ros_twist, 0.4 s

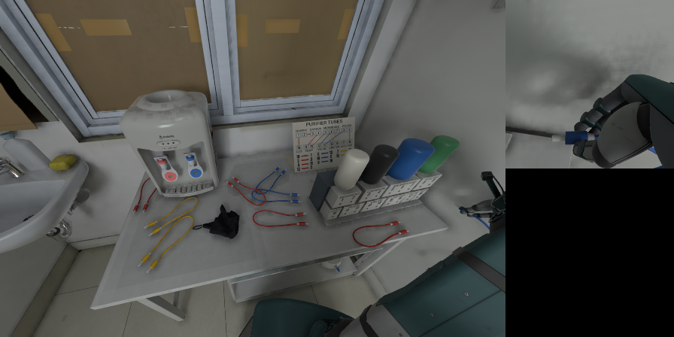R 517 -495 885, 43 14 -89, 10 -99 -10, 6, tips 12 33 124, 23 55 126, 4 55 125. Base. Camera 22 190 1397, 73 15 -66, 20 -98 0

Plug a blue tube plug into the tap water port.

twist: {linear: {x: 0.123, y: 0.033, z: -0.162}, angular: {x: 0.00, y: 0.00, z: 0.15}}
gripper: {position: 0.000}
thumb: {thumb_x: 0.000, thumb_y: 0.000, thumb_z: 0.000}
index: {index_x: 0.000, index_y: 0.000, index_z: 0.000}
middle: {middle_x: 0.000, middle_y: 0.000, middle_z: 0.000}
cmd_vel: {linear: {x: 0.000, y: 0.000}, angular: {z: 0.000}}
